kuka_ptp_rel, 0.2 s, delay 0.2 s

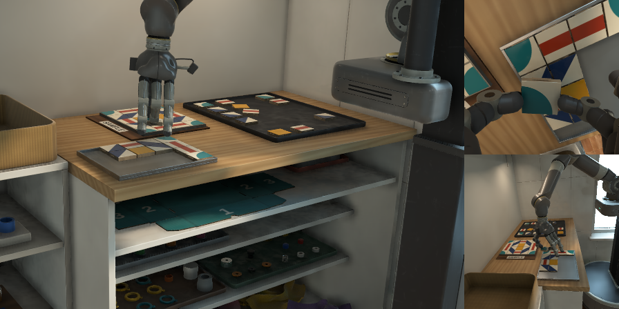R joints -12 51 33 92 -42 51 -110, 546 368 71, -3 10 -99, -87 48 7, 41, tips 0 -35 158, 30 95 176, 0 30 160, -30 95 176. Torso joints 766. Base. Camera -820 1243 498, 73 -61 -30, -63 -78 4

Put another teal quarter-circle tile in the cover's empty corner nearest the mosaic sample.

PTP_REL {A1 -3.99, A2 5.20, A3 1.09, A4 -8.64, A5 -1.92, A6 4.71, A7 -8.06}
GRIP(26.0)
